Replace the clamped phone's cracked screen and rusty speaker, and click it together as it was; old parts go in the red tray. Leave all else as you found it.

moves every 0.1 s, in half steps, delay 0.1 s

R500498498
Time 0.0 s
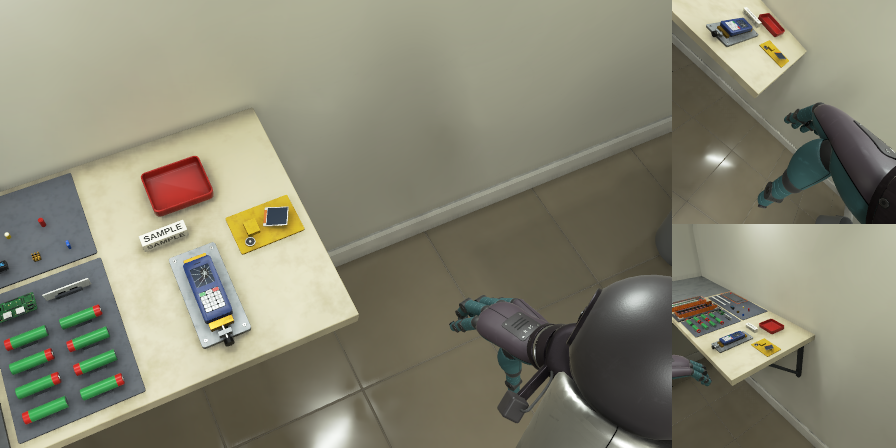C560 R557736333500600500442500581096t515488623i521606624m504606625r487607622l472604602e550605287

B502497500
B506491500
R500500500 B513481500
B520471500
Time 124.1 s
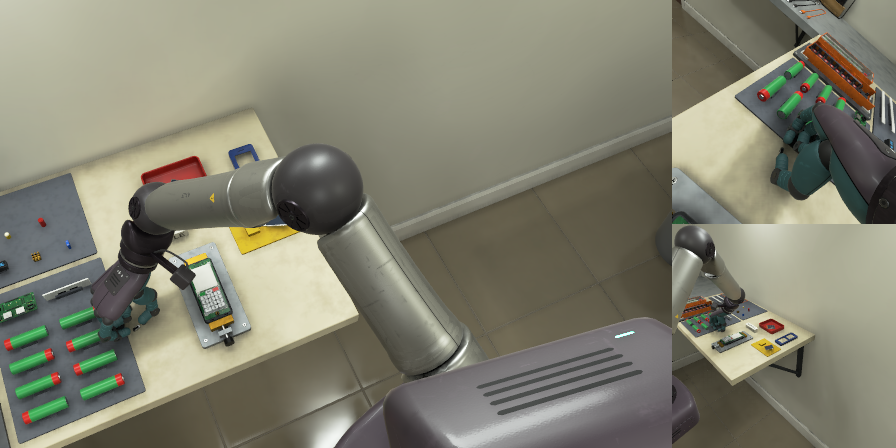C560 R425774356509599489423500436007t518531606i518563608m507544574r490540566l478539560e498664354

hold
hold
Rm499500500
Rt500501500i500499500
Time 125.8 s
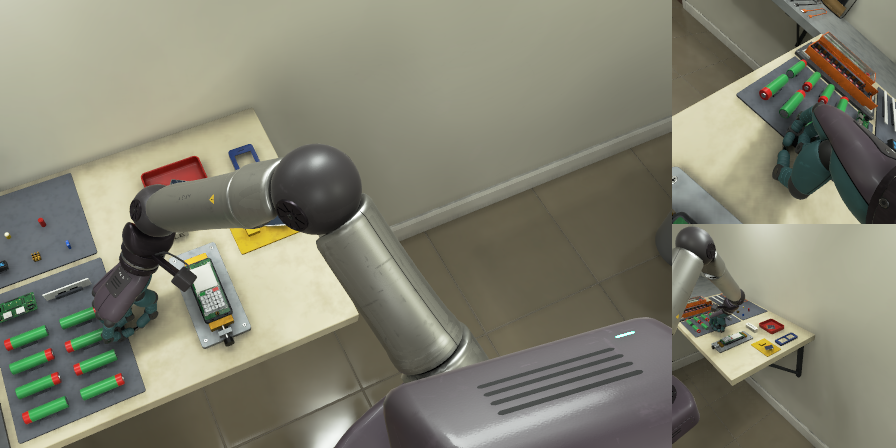C560 R425775356510599489423500436000t518536605i519558606m506544567r490541559l478541554e498664354

Ri500499500
Rt500499502i500501502m500500505r500500505l500499504
Rt500498502
hold
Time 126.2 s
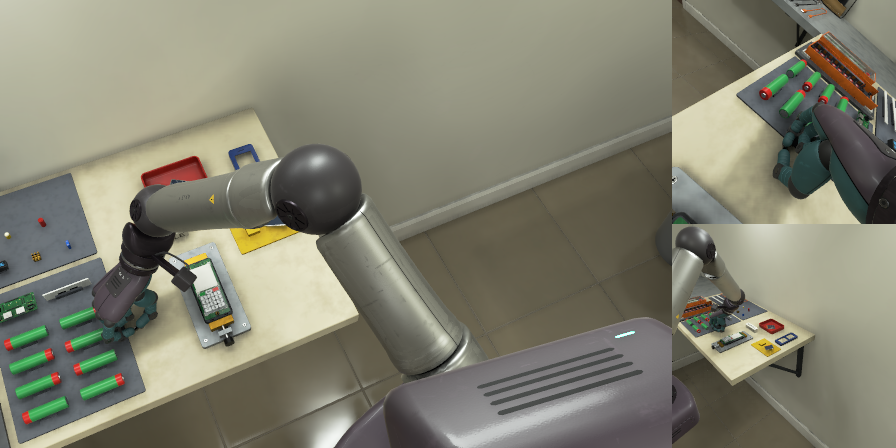C560 R425775356509599489423500436000t518537605i519558607m506544568r490541561l478540555e498664354

Rt499497502i499502502m500500502r500500502l500500502
Rm500500502r500500502
R502500500m500500502l501500501
R502496500m500500502r500499501l501500501
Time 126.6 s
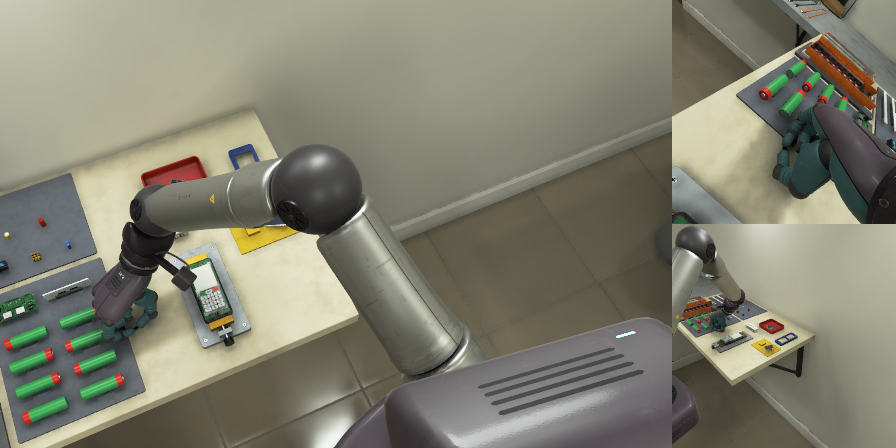C560 R425775356509599489423500436000t517536606i518558608m506544572r490541565l478540558e498664354

R502490500t500497502m500500502r500499501
R502480500i499502501
R504468502t501500500
R513452511500504500500i500499499
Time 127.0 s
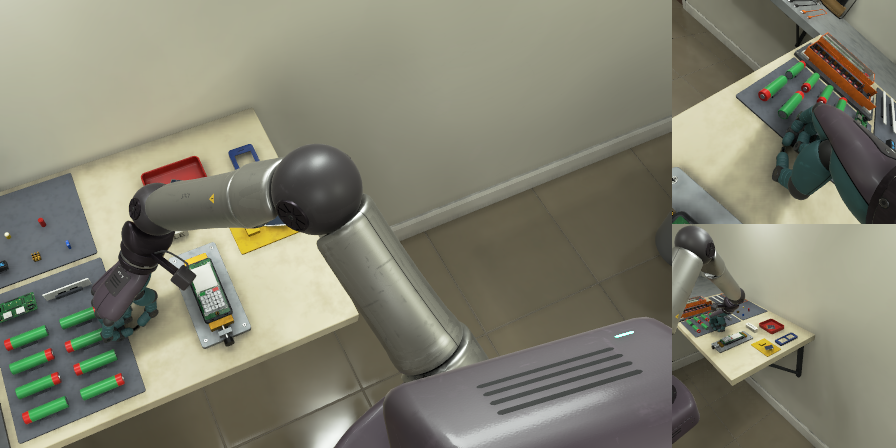C560 R425773356510599489423500436003t517533608i518560609m506544574r490540566l479540559e499663353

R523444525500508500500t500502499
R543448550500516500500e546468504
R558462571500524500500
R569476587500530502500
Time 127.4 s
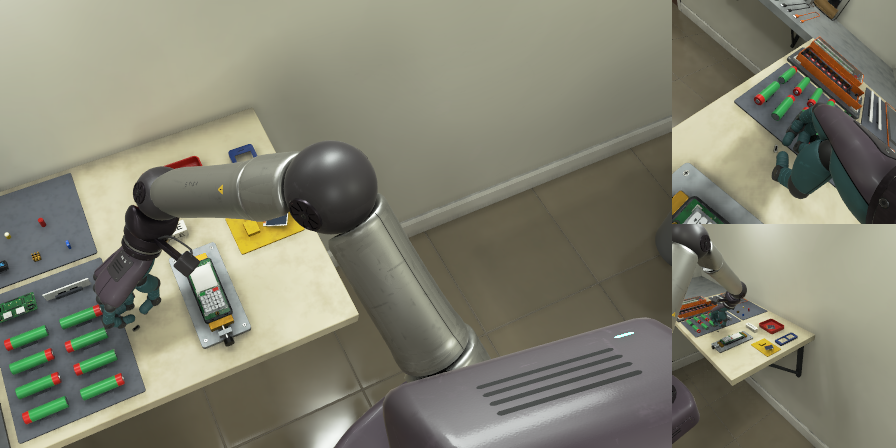C560 R430765361509599488419500441001t517535607i518559608m506544574r490540566l479540559e506657353

R573490590500532500500
R573498590500530500500
R570506585500526500500
R558512567500518500500
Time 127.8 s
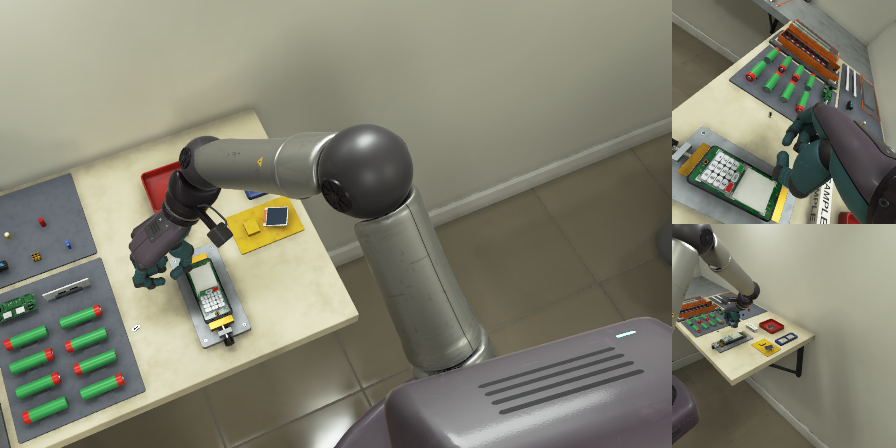C560 R441763376506599487410500457001t517535607i518559608m506544574r490540566l479540559e513655356

R540516546500510500500
R521514525
R510506509500502500500
R504500502
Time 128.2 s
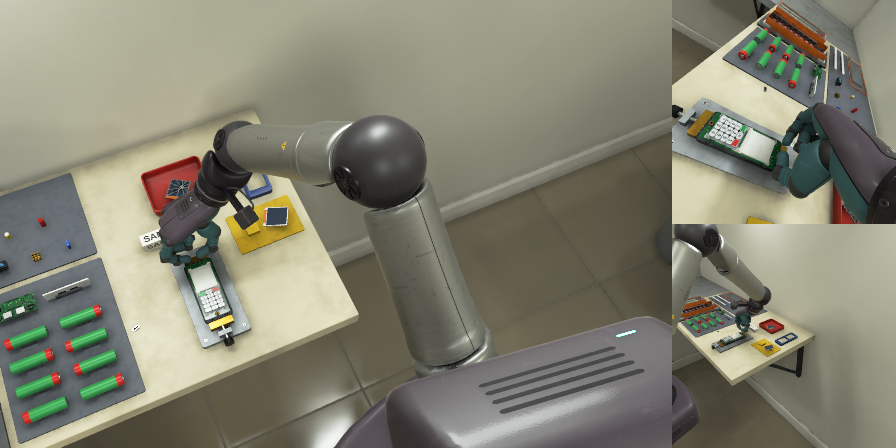C560 R448765384506599486407500463001t517535607i518559608m506544574r490540566l479540559e515656358

hold
hold
R504504492e506502506
R505508486
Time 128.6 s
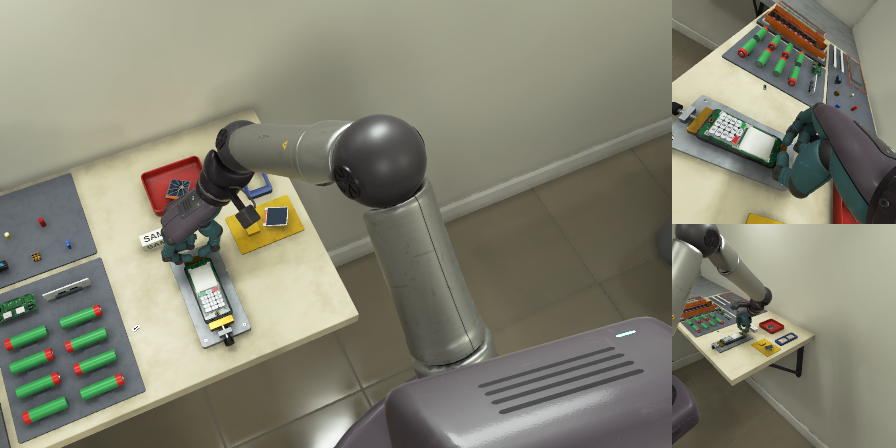C560 R448766384505599486407500463001t517535607i518559608m506544574r490540566l479540559e515656358

R507512486
R506512492
R502512496
R502510498
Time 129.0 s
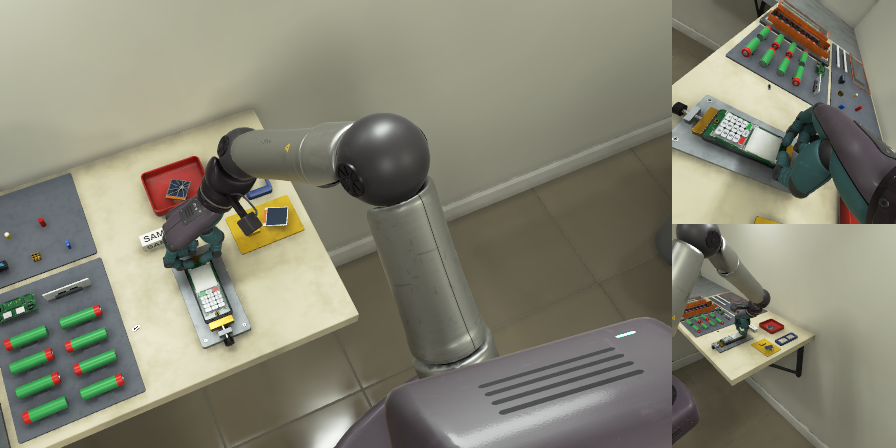C560 R448768382506599486407500463001t517535607i518559608m506544574r490540566l479540559e516656359

hold
hold
R502500500
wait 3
Rt500496500i500504500
hold
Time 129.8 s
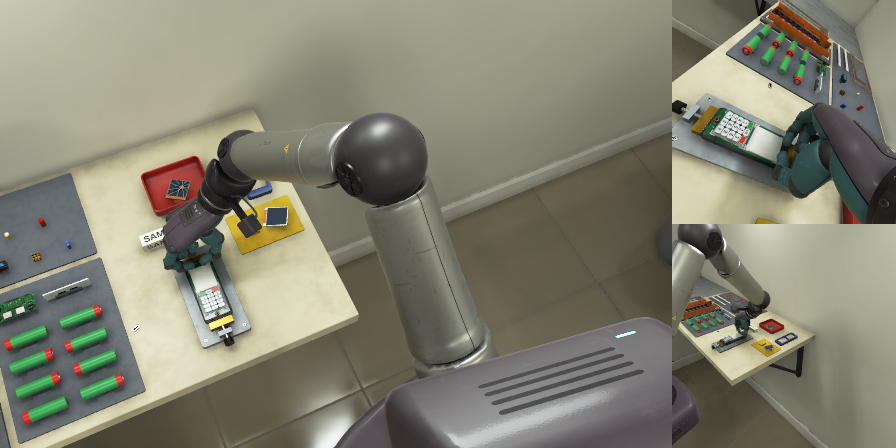C560 R448769382505599486407500463001t517535607i518559608m506544574r490540566l479540559e515657359

Ri499505500
hold
hold
R502494498
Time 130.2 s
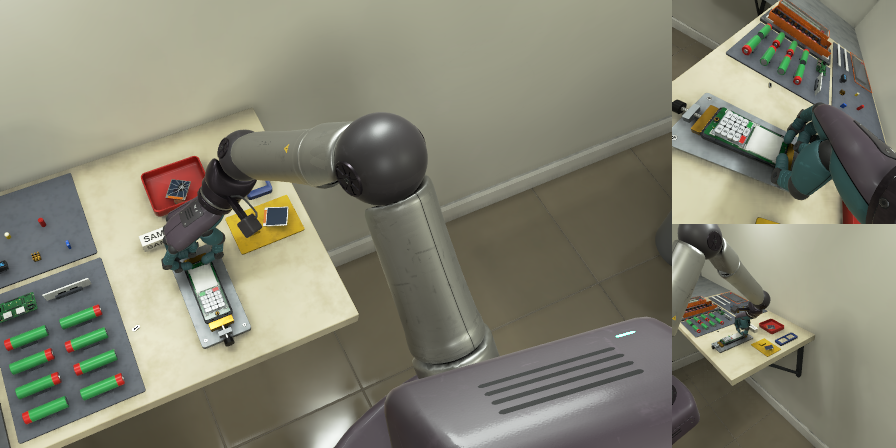C560 R448769382505599486407500463007t517532606i518564608m506544574r490540566l479540559e515657359

R502490500
R502484502
R500480504i500499500
R498484508
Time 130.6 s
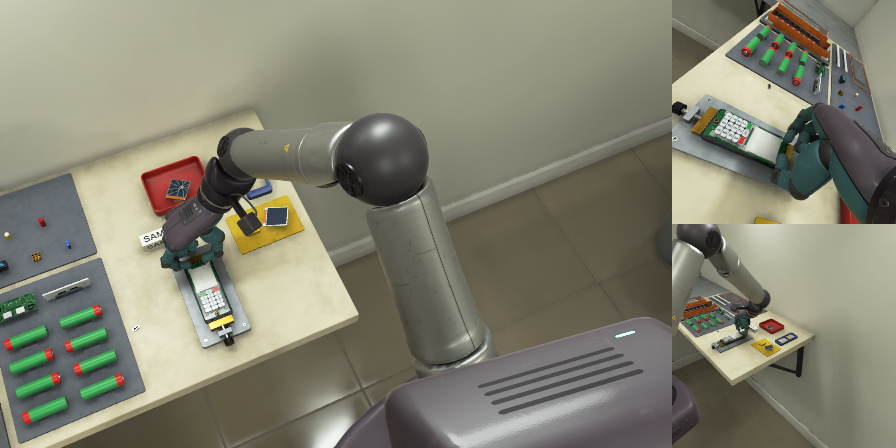C560 R448767383506599486407500463008t517531607i518564608m506544574r490540566l479540559e516656359

R499490510
Ri500499500
R500496504
hold
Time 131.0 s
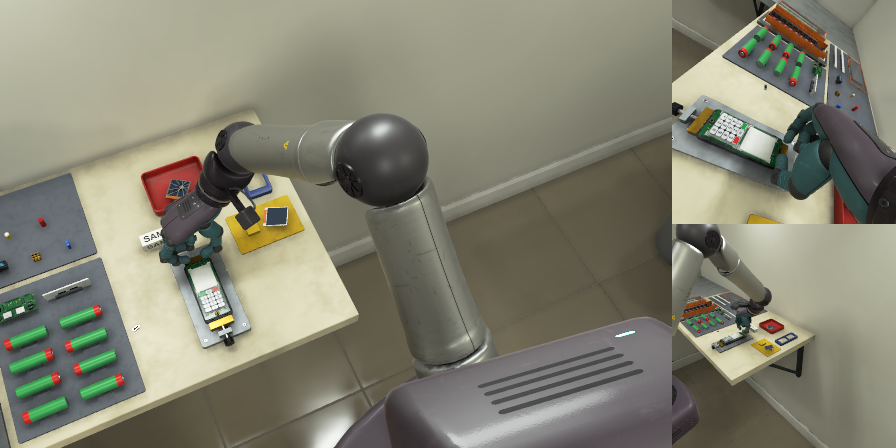C560 R448766384506599486407500463007t517531607i518563608m506544574r490540566l479540559e515656359

R502498500
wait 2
R498488494
R491478486500496500500
R472472465500492500500
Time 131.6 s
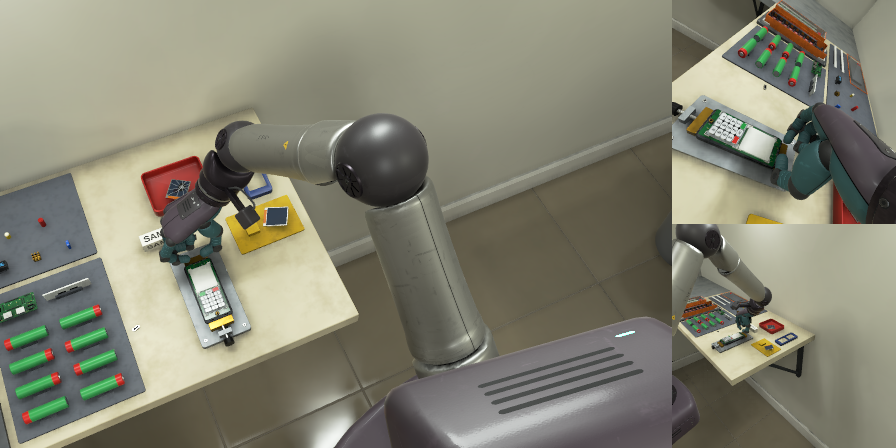C560 R447765384506599486407500463007t517531607i518563608m506544574r490540566l479540559e515655358

R455474444500486500500
R438482427500480500500
R432490419500474500500e463508484
R430500415500472500500e457518490
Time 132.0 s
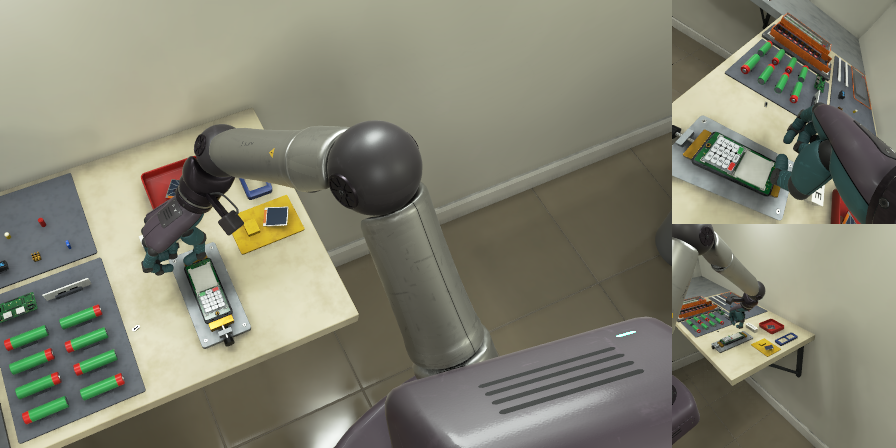C560 R439761375507599487411500455007t517531607i518563608m506544574r490540566l479540559e511655354

R432512417500470502500
R440532427500474502500
R449548439500478500500
R468552460500486500500
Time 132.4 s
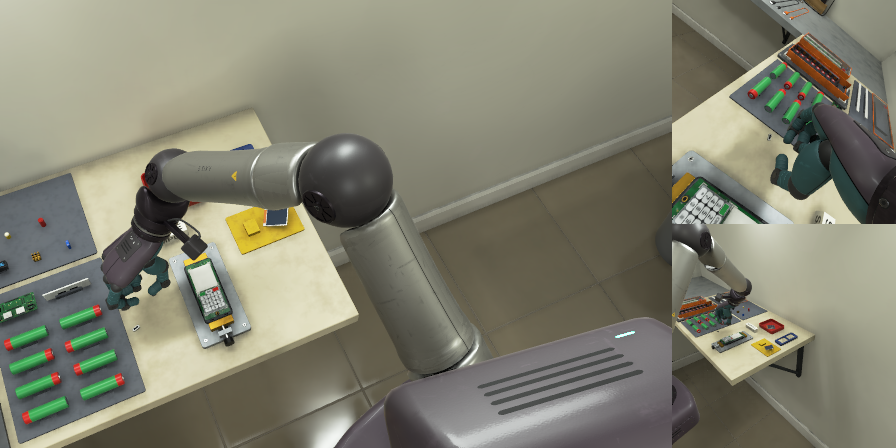C560 R428764361509599488420500441007t517531607i518563608m506544574r490540566l479540559e502660353

R483544477500490500500
R496528492
R502512498
hold
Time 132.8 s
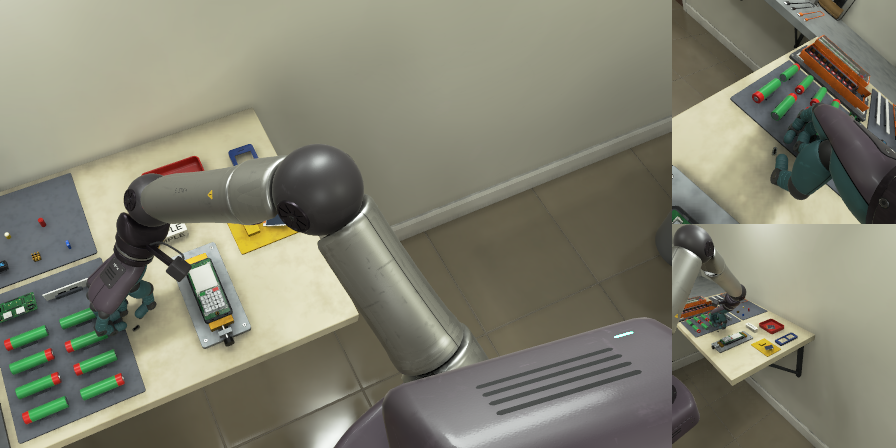C560 R424771357510599489423500436007t517531607i518563608m506544574r490540566l479540559e498664354

hold
R502498500
hold
R504502496500498502500
R507508490500492502500
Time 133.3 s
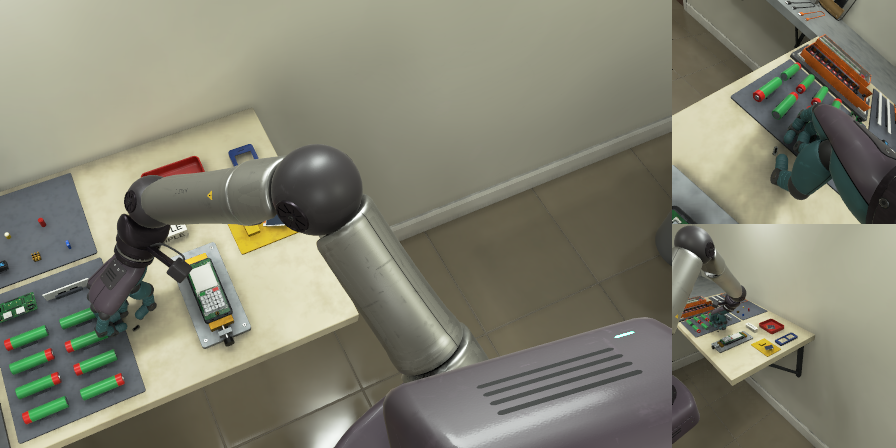C560 R424772357510599489423500436007t517531607i518563608m506544574r490540566l479540559e498664354

R509514488500488500500
R508514492
R504512496
R502508498
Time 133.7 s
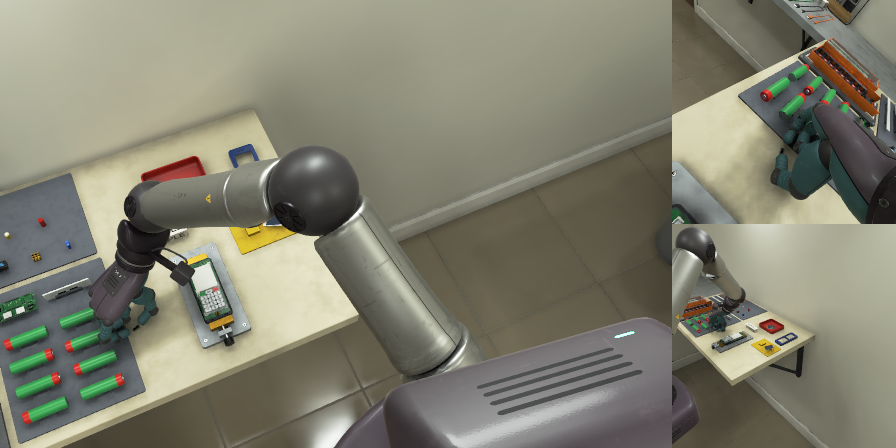C560 R425774356510599489427500432007t517531607i518563608m506544574r490540566l479540559e497665354

R502506500
hold
Rm500500501
hold
R504502500t500501499
Rt500503499i500498500m500500498r500500498l500500499
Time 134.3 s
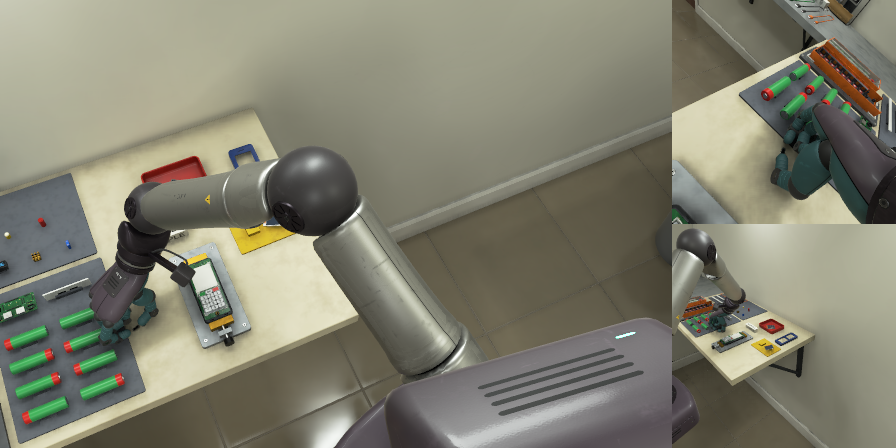C560 R425775356510599489427500432006t517532606i518562607m506544574r490540566l479540559e497666355

Rt500503499m500500497r500500497l500500497
Rm500500497
Ri500498500m500500497r500500497
Rm500500497r500500497l500500498
Rt500501500i500498500m500500497l500501498
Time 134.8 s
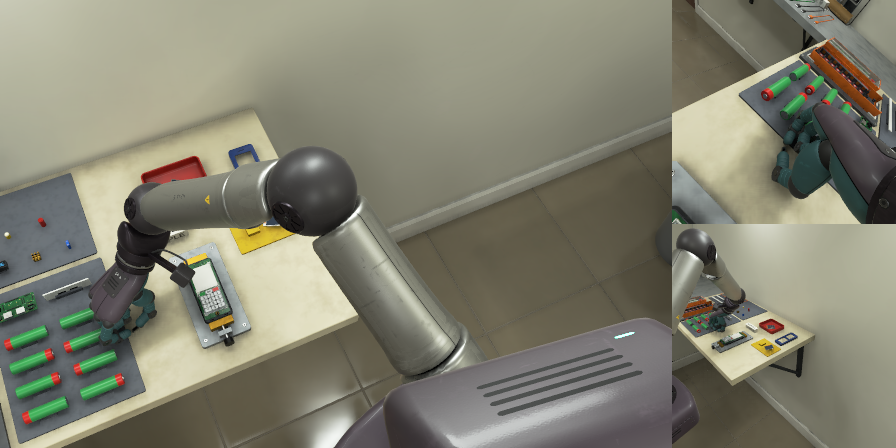C560 R425775356510599489427500432003t517535605i518561607m506544570r490540562l479540556e497666355

Rm500500497r500501498l500501498
Ri500498500m500500497
Rt500501500r500501499
Rr499501499
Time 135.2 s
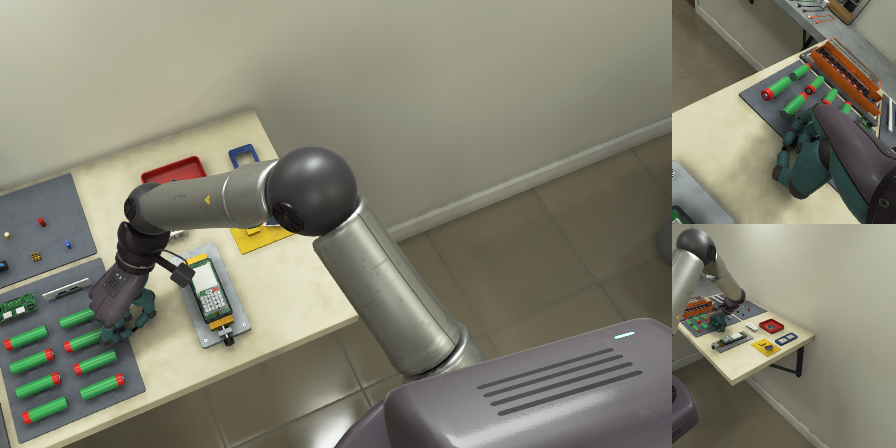C560 R425775356510599489427500432001t517535605i518560606m507544566r490541560l478541554e497666355

Rt500501500i500498500
hold
Rt500501500
Rt500501500i500499500l501500499
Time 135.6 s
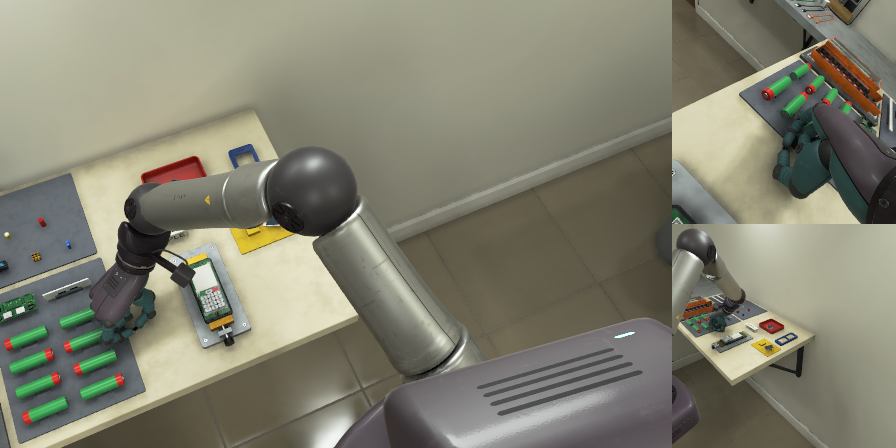C560 R425775356510599489427500432000t518537605i519558606m507544566r490542559l478541554e497666355

Ri500499500
hold
Rt500498502i500501502m500498505r501497504l501497504
Rt500497502
hold
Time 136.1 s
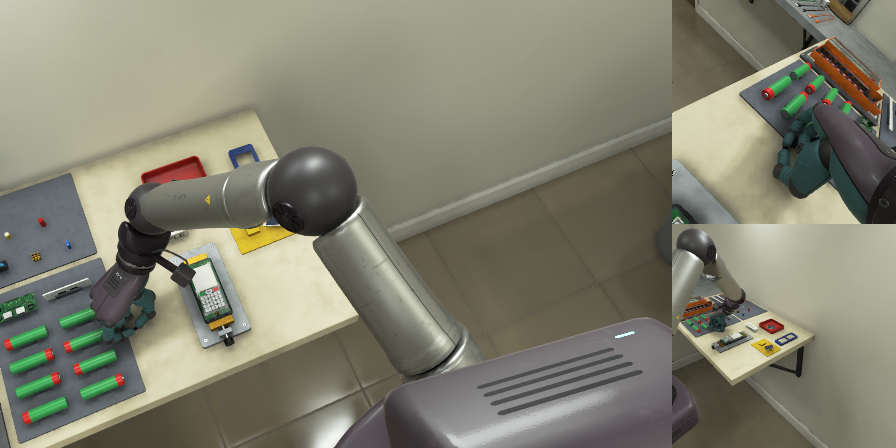C560 R425775356510599489427500432000t518537605i519557607m507542568r490540561l479539555e497665355

Rt500497502i499502502m500500502r500500502l500500502
Rt500497502m500501502
hold
R502496500t499497502i499503501r500501501l500501501
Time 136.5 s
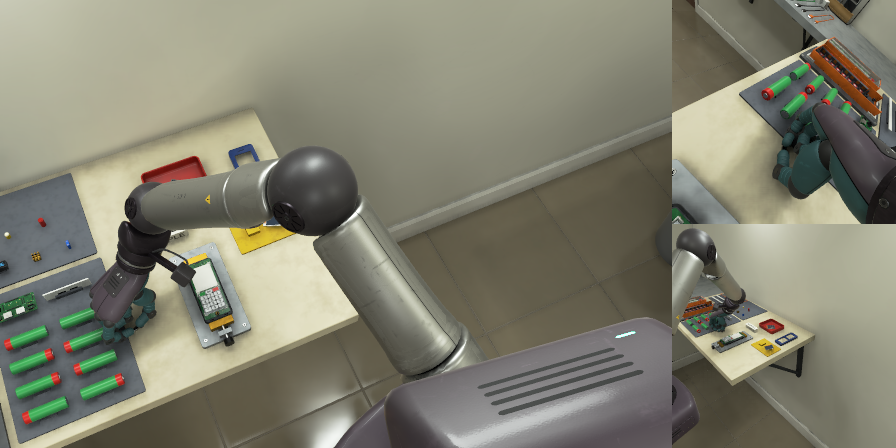C560 R425775356510599489427500432000t518536606i518558608m507542572r491539564l479538558e497665355

R502490500t499499500m500501502r500501501
R502480500t500501499r500501501l500501501
R504468500r499500501e514486497
R513452511500504502500i500499499
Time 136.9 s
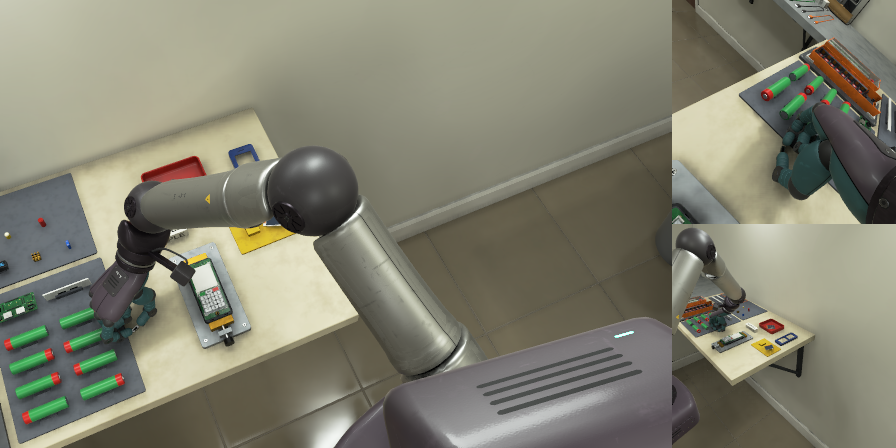C560 R425773356510599489427500432003t517534607i518560609m507543574r491540565l479539559e498664354

R523444527500510500500i500498499
R543448550500520500500
R560462569500528500500i500499500
R570478585498536500500
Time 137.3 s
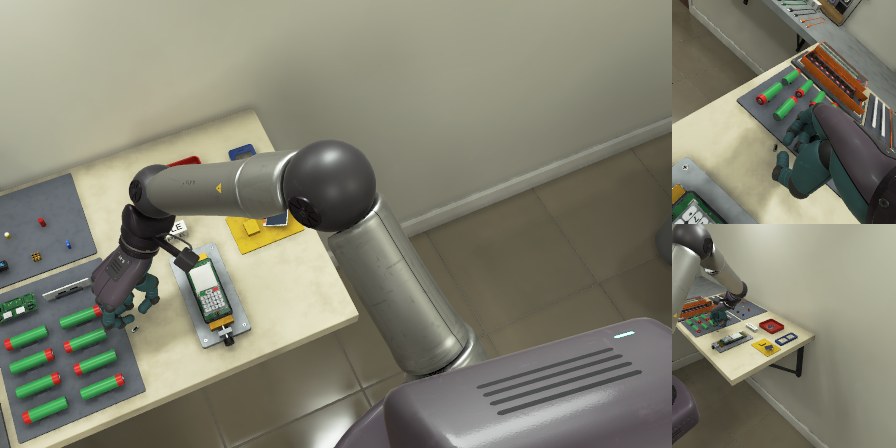C560 R429765361509599489422500437001t517535606i518559608m507543574r490540566l479539559e505658353

R575490590500538500500e553478517
R573498590500536500500
R570506585500532500500
R556512567500522500500
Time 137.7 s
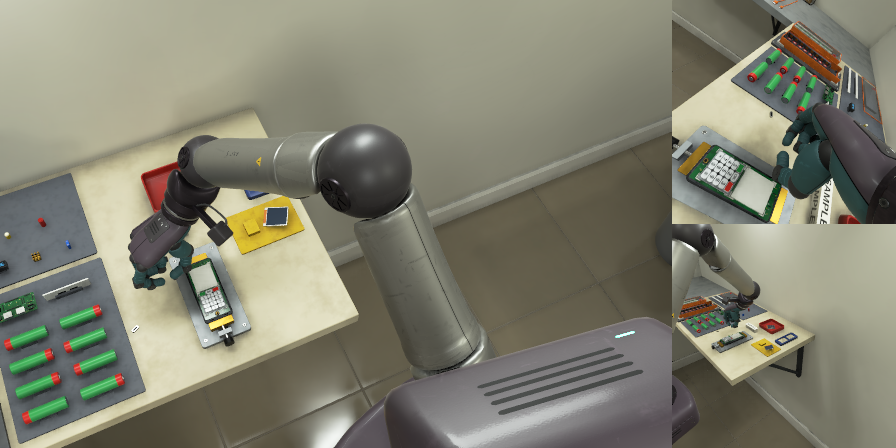C560 R441763376506599487410500455001t518535606i518559608m507543574r490540566l479539559e514655356

R540516546500514500500
R523512525
hold
hold
